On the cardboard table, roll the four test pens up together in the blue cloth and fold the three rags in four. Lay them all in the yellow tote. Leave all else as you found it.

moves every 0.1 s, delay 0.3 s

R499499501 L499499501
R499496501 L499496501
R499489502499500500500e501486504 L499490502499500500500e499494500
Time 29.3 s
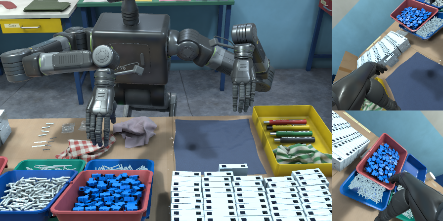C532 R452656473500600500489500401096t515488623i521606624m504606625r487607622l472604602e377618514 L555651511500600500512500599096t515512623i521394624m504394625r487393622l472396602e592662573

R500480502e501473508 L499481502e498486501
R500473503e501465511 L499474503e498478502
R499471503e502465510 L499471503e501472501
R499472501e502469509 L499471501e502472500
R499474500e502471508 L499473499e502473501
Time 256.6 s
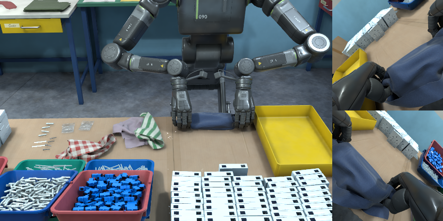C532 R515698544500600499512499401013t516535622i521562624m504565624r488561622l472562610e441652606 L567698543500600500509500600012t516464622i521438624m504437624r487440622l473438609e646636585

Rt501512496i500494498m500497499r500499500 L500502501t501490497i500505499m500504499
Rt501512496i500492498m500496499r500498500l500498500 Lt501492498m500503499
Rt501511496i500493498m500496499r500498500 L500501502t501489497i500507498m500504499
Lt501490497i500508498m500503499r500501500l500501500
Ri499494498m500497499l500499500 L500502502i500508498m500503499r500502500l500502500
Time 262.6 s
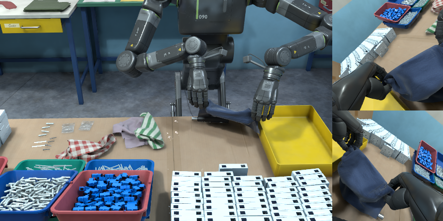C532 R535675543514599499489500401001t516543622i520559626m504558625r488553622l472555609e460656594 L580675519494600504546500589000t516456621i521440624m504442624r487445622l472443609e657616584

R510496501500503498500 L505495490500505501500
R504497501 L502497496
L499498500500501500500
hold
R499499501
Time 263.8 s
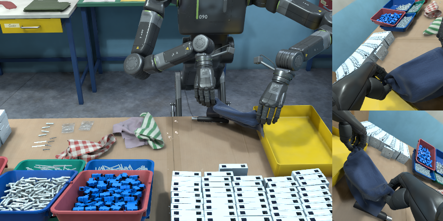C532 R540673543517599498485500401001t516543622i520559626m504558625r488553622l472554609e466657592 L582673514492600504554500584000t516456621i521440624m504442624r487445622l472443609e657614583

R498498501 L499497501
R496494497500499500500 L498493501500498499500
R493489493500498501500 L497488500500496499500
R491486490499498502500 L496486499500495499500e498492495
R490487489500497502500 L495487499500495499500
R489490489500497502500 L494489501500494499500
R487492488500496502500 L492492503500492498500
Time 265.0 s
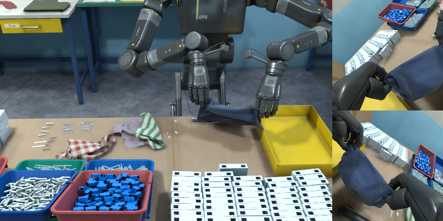C532 R530667533510599499495499400001t516543622i520559626m504558625r488553622l472554609e460651588 L577667515496600502536499593000t516456621i521440624m504442624r487445622l472443609e654612579

R484500486500494504500 L488500507499490498500
R484501486499494504500 L488501508500490498500
R485503487500495503500 L489503507500490498500
R487505489500496502500 L491506506500493498500
R489508491500497502500 L492509505500495499500
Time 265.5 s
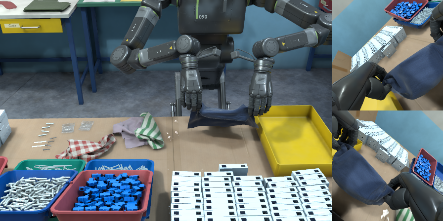C532 R522668526504600500505500400001t516543622i520559626m504558625r488553622l472554609e453646588 L572668518499600501520500598000t516456621i521440624m504442624r487445622l472443609e649614576

R492511492499497501500 L494512504500496500500
R495513493499498501500 L495513503500497500500
R496514493 L496514500500498500500
R497514493500499501500 L497513498499498500500
R499514493 L499513496e495504498
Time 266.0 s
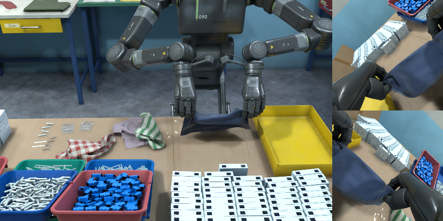C532 R516674520501600500511500401001t516543622i520559626m504558625r488553622l472554609e450646589 L568674520500600501510499599000t516456621i521440624m504442624r487445622l472443609e644618574

R500513494 L500513494
R500512494 L500512493
R500512493 L500512494
R501512493 L500512494
R501512493 L501513493
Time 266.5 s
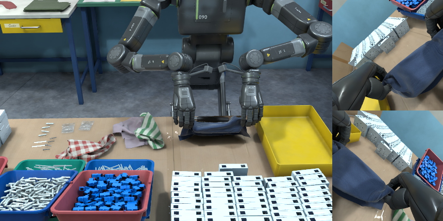C532 R516681517500600500511500401001t516543622i520559626m504558625r488553622l472554609e451647590 L567681518500600500509500600000t516456621i521440624m504442624r487445622l472443609e641621573

R500511494 L500511494
R500511495 L501510495500500500500
R500510496 L500510496
R501509496 L500510496
R500509496 L500509496
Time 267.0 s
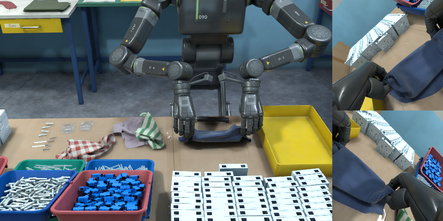C532 R516688513500600500511500401001t516543622i520559626m504558625r488553622l472554610e453649590 L567688514500600500509500600000t516456621i521440624m504442624r487445622l472443609e639624573

R500509496 L500509496
R500509496 L500509496
R500508497 L500509496
R500505499 L501505498
hold
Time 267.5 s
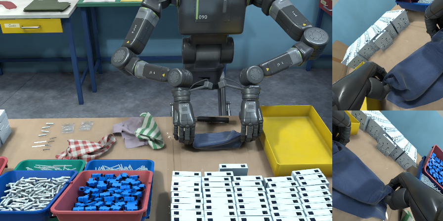C532 R516693510500600500511500401000t516543622i520559626m504558625r488553622l472554609e455650590 L567693511500600500509499600000t516456621i521441624m504442624r487445622l472443609e637627573

R501499500
hold
hold
hold
hold
hold
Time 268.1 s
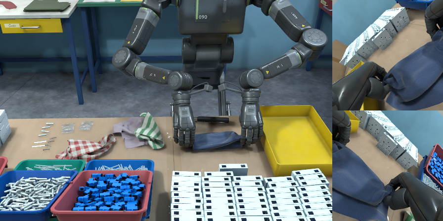C532 R516695510500600500511500401000t516543622i520559626m504558625r488553622l472554609e456651590 L567695511500600500509500600000t516456621i521441624m504442624r487445622l472443609e636628573

hold
R500499501t501510496i500491497m500498499r500502500l500503500 L500499500t501493497i500506498m500501499r500498500l500498500
Rt500494500i501503499m500508500r499513501l497513502 Lt500509501i500495500m500491501r500489501l499489501
Rt499475502i501517500m500516500r499525501l499520501 Lt499526503i500482501m500480501r500478500l499481501
Rt499469502i500522500m500521500r500520500l501523500 Lt499531503i500478501r500482500l501478500
Ri500518500m500517500l502517498 Lt499524502m500485501l501484499
Rm500509500r501508499l502510498 Lm500493500r500492499l501491499
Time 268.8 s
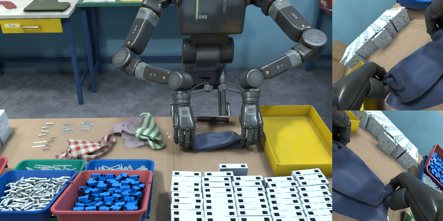C532 R516695510500600500511500401025t515530624i521569626m504569625r487571623l470570611e456651590 L567695510500600500509500600027t515471624i521430625m504429625r487429623l471428611e636628573

Lt500504500
hold
hold
hold
hold
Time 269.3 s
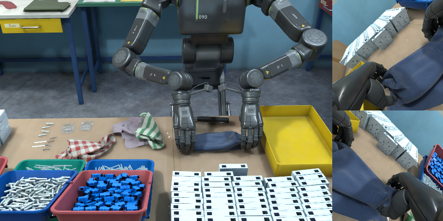C532 R516695510500600500511500401055t515512624i521582625m504582625r488582622l473584609e456651590 L567695510500600500509500600055t515488624i521418625m504418625r487418621l472416610e636628573

hold
hold
hold
R501498501
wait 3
R497491502t500495500i500505500m500505500r500505500l500505500e494494498 L503491503t500505500i500495500m500495500r500495500l500495499
R493483503t500503500i500498500m500498500r500498500l500498500 L505482504t500498500i500502500m500502500r500502500l500501500
R491478505t501507500i500496500m500498500r500493500l500493500 L504478506t501492500i500504500m500502500r500507500l500507500e509487500
R491480507t500503500i500498500m500498500r500498500l500498500 L500480508t500497500i500502500m500502500r500502500l500502500
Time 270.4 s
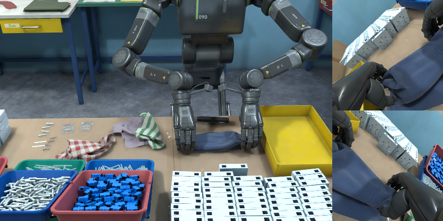C532 R516694510500600500511500401056t515511624i521582625m504582625r488582622l473584609e455650589 L567695511500600500509500600055t515488624i521418625m504418625r487418621l472415610e637627573

R491480508t500503500i500499500m500499500r500497500l500498500 L496480509t500497500i500502500m500501500r500503500l500504500
R490481510t500499500i500499500m500498500r500501500l500501500 L494481510t500501500m500502500r500499500l500499500
R491481511 L493481510
R491481511 L492481511
R491482511 L491482511
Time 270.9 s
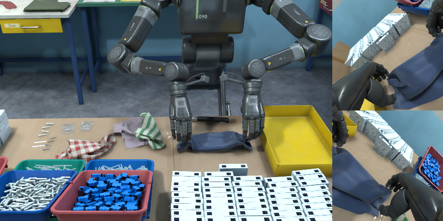C532 R511684513500600500511500401051t515515624i521580625m504580625r488579622l473581609e449646591 L567684514500600500509500600050t515485624i521420625m504420625r487421622l472419610e640622573

R492483510 L491483511
R494488507 L495488507
hold
hold
hold
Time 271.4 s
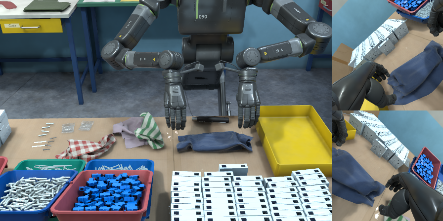C532 R507676518500600500511500401050t515514624i521579625m504579625r488580622l473582609e444643593 L563676519500600500509500600050t515485624i521421625m504421625r487420621l472418610e639620572

L500499501
R499498502t500503500i500497500m500497500r500497500l500497500 L499499502499500501500t500498500i500502500m500502500r500502500l500501500
R490494507499500500500i500499500m500499500r500496500l500496500 L495501504495499501500t500495500m500501500l500503500
R479489512498501500500t500509499i500495500m500498500 L491503506490498501500t500498500i500502500m500502500l500501500e495507500
R472487515497502500500t499500500i500499500m500500501 L487504508488497500500t500494499i500504500m500502500l500501500
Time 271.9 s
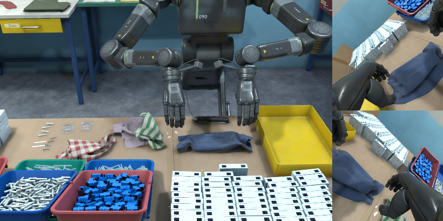C532 R507675518500600500511500401050t515514624i521579625m504579625r488580622l473582609e444643593 L563675519500600500509500600050t515485624i521421625m504421625r487420621l472418610e639620572

R472487516497502500500t500507500i500495500m500497500 L486505508488497500500t500501500i500501500m500501500
R475489517497502500500t500498501i500499500m500498500 L485507508487497501500
R477491518498502500500t500499500 L484508507486497501500
R479494518499503500500i500502500 L481510508485497501500i500499500
R480496519499503500500i500501500 L480511508485498500500
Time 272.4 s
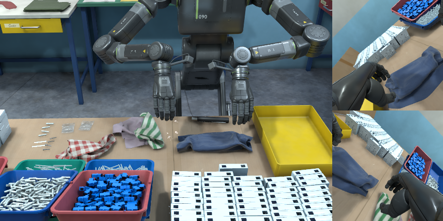C532 R495670525500600495509495401039t515521624i521574625m504576625r488576622l473578609e432639602 L558678521499599483505517598042t515481624i521424625m504423625r487422622l472420610e635626572

R481497519498503500500 L479512508484498500500e476520501
R481497520498503500500 L480512507484498500500
R484497517 L483512506487498500500
R488498514500502500500 L487512505490498500500
R495498510 L493512503
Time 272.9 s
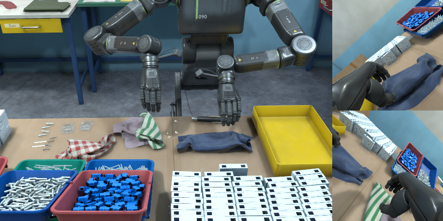C532 R484668535500600492503492400042t515518624i521575625m504575625r488576622l473578609e422632614 L546684524499589455500545589045t515483624i521423625m504423625r487422622l472420610e624637573

R499499507 L499513501
R501499506500500501500 L501513500
R501499505 L501512500
L500507501
hold
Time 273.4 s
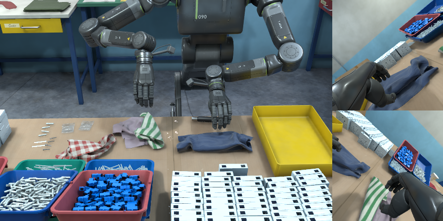C532 R480668540500600492502492400042t515518624i521575625m504575625r488576622l473578609e419628619 L543690525500585447499553585045t515483624i521423625m504423625r487422622l472420610e619642576

R501499501 L501499500
Le500497498
hold
hold
hold
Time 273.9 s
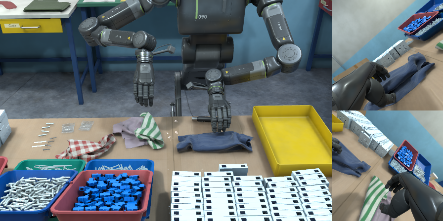C532 R480668541500600492502492400042t515518624i521575625m504575625r488576622l473578609e418628619 L543693525500585447499553585045t515483624i521423625m504423625r487422622l472420610e618643576

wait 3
R502499500
hold
R501499500
hold
hold
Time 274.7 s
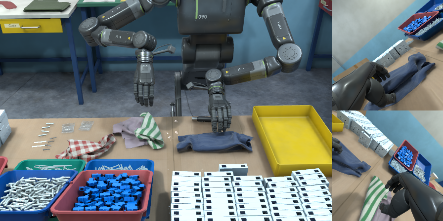C532 R480668541500600492502492400042t515518624i521575625m504575625r488576622l473578609e419628619 L543692525500585447499553585045t515483624i521423625m504423625r487422622l472420610e618643576

hold
L501500501
L501501501
L501502500
hold
L500501500
L500501501
L501501501
L501501501
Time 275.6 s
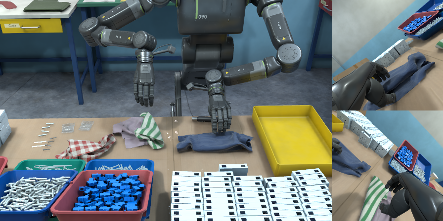C532 R480668541500600492502492400042t515518624i521575625m504575625r488576622l473578609e419628619 L543693525500585447499553585045t515483624i521423625m504423625r487422622l472420610e618643576

L501501500
L501501500
L501501500
hold
L501499500t500501500
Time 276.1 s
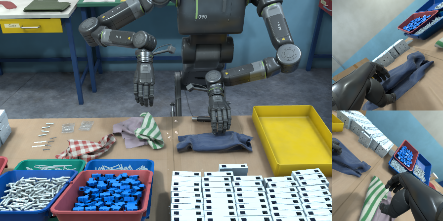C532 R480668541500600492502492400042t515518624i521575625m504575625r488576622l473578609e419628619 L542694525500585447499553585045t515483624i521423625m504423625r487422622l472420610e618644576

hold
Lt500502500
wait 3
L501499497499500500500
L501499495
L501499493
L501499493
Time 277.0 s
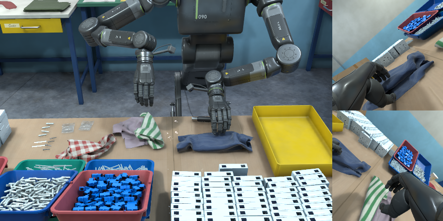C532 R480668541500600492502492400042t515518624i521575625m504575625r488576622l473578609e419628619 L543694525500585447499553585045t515483624i521423625m504423625r487422622l472420610e618644577

L501498492
L501498493
L501499493
L501499493t500499500
L501499493
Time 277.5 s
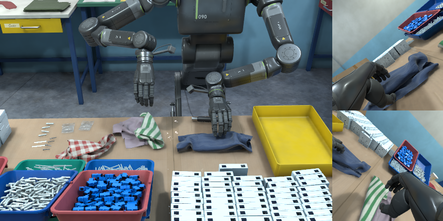C532 R480668541500600492502492400042t515518624i521575625m504575625r488576622l473578609e419628619 L543694521500585447499553585046t515484624i521423625m504423625r487422622l472420610e618643576

L501499493
L501499493
L501499493
hold
hold
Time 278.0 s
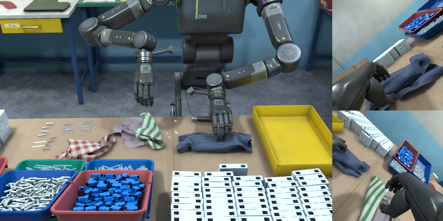C532 R480668541500600492502492400042t515518624i521575625m504575625r488576622l473578609e419628619 L543694517500585447499553585045t515483624i521423625m504423625r487422622l472420610e617642575

hold
hold
L501500500504500500500t500498500i500502500m500502500r500502500
L501501500507500500500t500495500i500505500m500505500r500505500l500506500e500494496
L501500501507500500500i500505500l500509500
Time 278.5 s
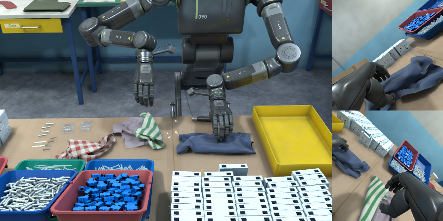C532 R480668541500600492502492400042t515518624i521575625m504575625r488576622l473578609e419628619 L543694516500585447499553585046t515483624i521423625m504423625r487422622l472420610e617642575

L500500502505500500500t500495500i500505500m500505500r500505500l500504500
L500501503500500500500t500496500i500504500m500504500r500505500l501504500
L501501504496500500500t500496500i500505500m500505500r500505500l501505500
L501501506493500500500t500495500i500505500m500505500r500505500l500504500
L501500506492500500500t500493500i500505500m500505500r500505500l500505500
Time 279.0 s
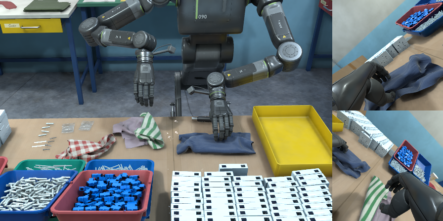C532 R480668540500600492502492400042t515518624i521575625m504575625r488576622l473578609e419628619 L543695517501588453499547588033t515478624i521431625m504431625r487430622l472428610e617641574

L500500505493500500500t500489500i500505500m500505500r500505500l500506500
L500500505494500500500t500495500i500505500m500505500r500505500
L500500504496500500500t500495500i500505500m500505500r500505500l500505500
L501501504t500495498i500504499m500502499r500507500l500505500
L501502504t501488497i500507498m500503499l500505500
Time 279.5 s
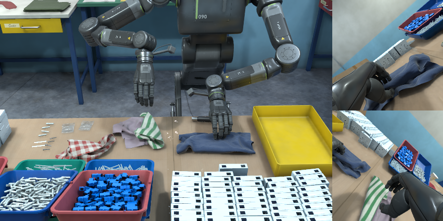C532 R480668541500600492502492400042t515518624i521575625m504575625r488576622l473578609e419628619 L543695519501583444499556583018t515469625i521437626m504437625r487437622l472436610e617644576

L501502504t502482494i499510497m500505498r500504500l500504500
L501502503t502483495i499511497
Lm501505498
Lt500492497m501505498r500502500
Li500508497l500501500
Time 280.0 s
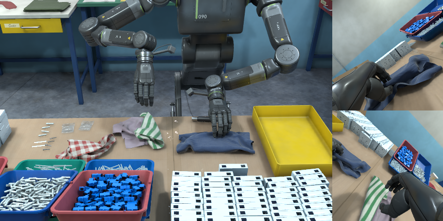C532 R480668541500600491502491400042t515518624i521575625m504575625r488576622l473578609e419628619 L542694520500581442499558581003t516458622i521441625m503439625r487444622l472442610e617644577

Lt500492497m500506498
Li500509497
hold
Lr500501500
Ll500501500
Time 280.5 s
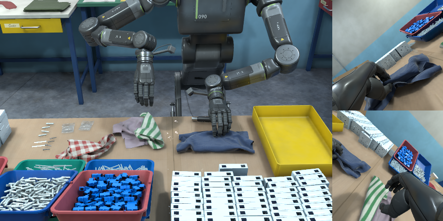C532 R480668541500600491502491400042t515518624i521575625m504575625r488576622l473578609e419628619 L542694520501581442499558581001t516456622i521442625m504440625r487445622l472444610e617644577

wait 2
L502500500502500500500
L502496499
L502492497502500500500e502493495
L501489497502500500500r500501500
L501487497502500500500
L501488497502499500500
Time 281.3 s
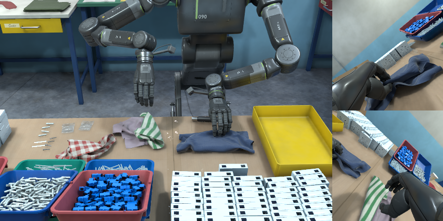C532 R480668541500600492502492400042t515518624i521575625m504575625r488576622l473578609e419628619 L543692520501583444499556583000t516457622i521442625m504442624r487446622l472445610e617643576

L501489495502499501500
L501490494503500501500
L502490493503500500500
L501490493503500500500t500491497
L501491493503500500500
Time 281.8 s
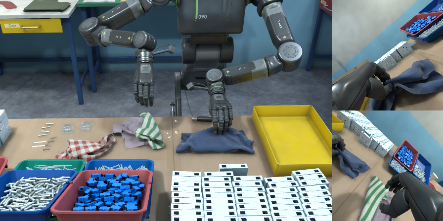C532 R480668541500600492502492400042t515518624i521575625m504575625r488576622l473578609e419628619 L543688518501585447498553585000t516457622i521442625m504443624r487447622l472445610e618640574

L501490493
L501491493502500500500i499509497m500504499l500501500e501491494
L501491493503500500500r500501500
L501490493503500500500
L501491494503500501500t500490496i500510497
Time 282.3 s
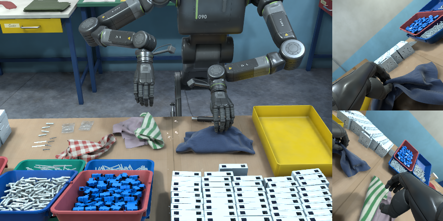C532 R480668541500600492502492400042t515518624i521575625m504575625r488576622l473578609e419628619 L543684514501587451499549587000t516456622i521442625m504443624r487447622l472445610e619637572

L501493496
Lm500504499
Lr500501500l501501500
hold
Li499510496m501504498
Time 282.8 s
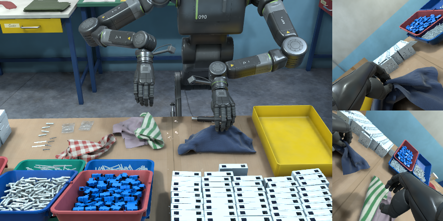C532 R480668540500600492502492400042t515518624i521575625m504575625r488576622l473578609e418628619 L543681511500589454498546589000t516457622i521442626m504443625r487447622l472446610e619634570

hold
L501498499501501500500
L502496493503502501500t500489496
L503494486505503503500
L502493484506504504500
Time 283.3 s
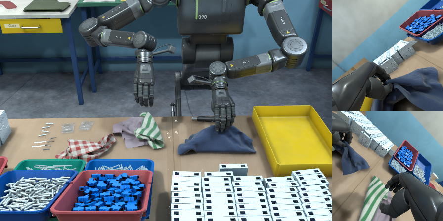C532 R480668540500600492502492400042t515518624i521575625m504575625r488576622l473578609e418628619 L543681511500589455499545589000t516457622i521443625m504444625r487448622l473447610e619634570

L502492484507504503500
L502492484507504503500e504487495
L502494484507504503500e503487495
L503496484507504504500e502489496
L503499484508504504500e501491496
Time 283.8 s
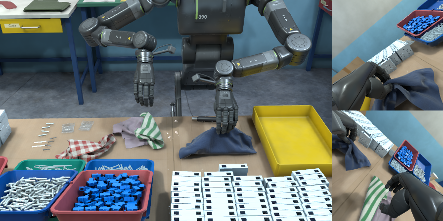C532 R480668540500600492502492400042t515518624i521575625m504575625r488576622l473578609e418628619 L543678503493594467503534594000t516457623i521442625m504444625r487448622l473447610e621629568

L503500484508504504500e499491496
L502502484509504504500
L501501484509505505500
L502502485509505505500
L502503485509504504500
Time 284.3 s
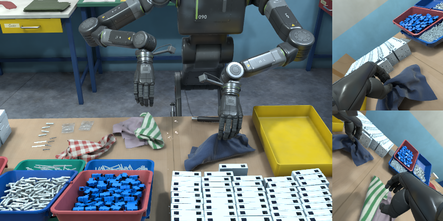C532 R480668540500600492502492400042t515518624i521575625m504575625r488576622l473578609e419628619 L544679495486597480507521597000t516457623i521442625m504444625r487448622l473447610e621624566

L502505486508504504500
L502507486507504506500
L503509487507503506500
L502510488507502506500
L501509491505502506500
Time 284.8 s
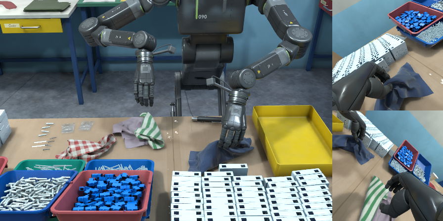C532 R480668540500600492502492400042t515518624i521575625m504575625r488576622l473578609e419628619 L544682487476597498515506599000t516457623i521443625m504444625r487448622l473447610e617622565

L502505495
hold
L501499501500500500500
L501499501
hold
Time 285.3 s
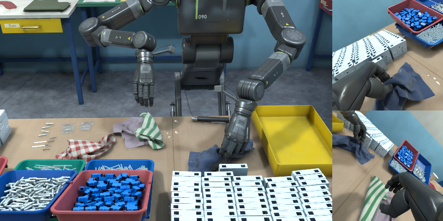C532 R480668540500600492502492400042t515518624i521575625m504575625r488576622l473578609e419628619 L544685484470595504516501599000t516457623i521443625m504444625r487448622l473447610e613623564

hold
R516501503500501500500t500499500i500501500m500501500r500501500l500501500
R531503506501501500500
R540504508502502500500
R539504507
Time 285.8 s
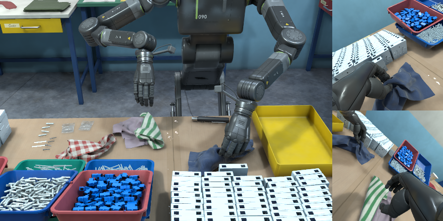C532 R484669541500600492501492400043t515518624i521576625m504576625r488576622l473578609e420630618 L544685484470595505516500599000t516457623i521443625m504444625r487448622l473447610e612623564

R539504507501502500500
R539504508501502500500
R539504508502502500500
R538505507
R538508507502502500500e533517483
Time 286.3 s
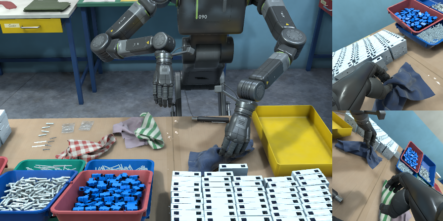C532 R504671544500600495498495400044t515518624i521576625m504576625r488577622l473579609e435645607 L544686484470595505516500599000t516457623i521443625m504444625r487448622l473447610e612623564

R537510508e532516486
R536513509501502500500e532516490
R535515509501502500500
R534515508501502500500
R534516508501502499500
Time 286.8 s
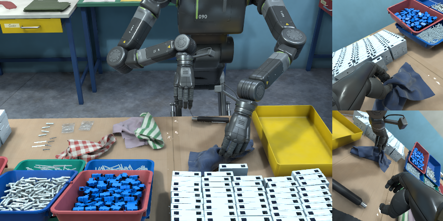C532 R521676547500600497495497400044t515518624i521576625m504576625r488577622l473579609e452655599 L544686484470595505517500599000t516457623i521443625m504444625r487448622l473447610e612623564

R534516509501502499500
R532515509502502500500
R521509506
hold
hold
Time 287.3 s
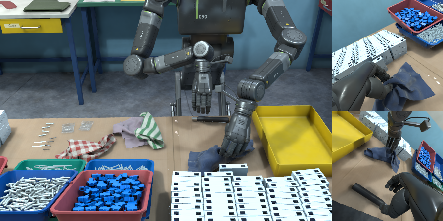C532 R538684551500600500491500400044t515518624i521576625m504576625r488577622l473579609e468662597 L544686484470595505516500599000t516457623i521443625m504444625r487448622l473447610e612623564

hold
hold
hold
R499499501
hold
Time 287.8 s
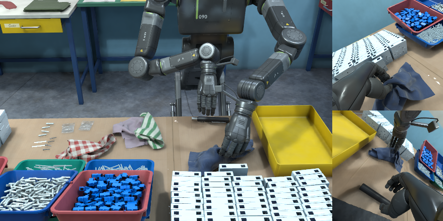C532 R540685551500600500491500400044t515518624i521576625m504576625r488577622l473579609e470662597 L544686484470595505516500599000t516457623i521443625m504444625r487448622l473447610e612623564

hold
hold
hold
hold
hold
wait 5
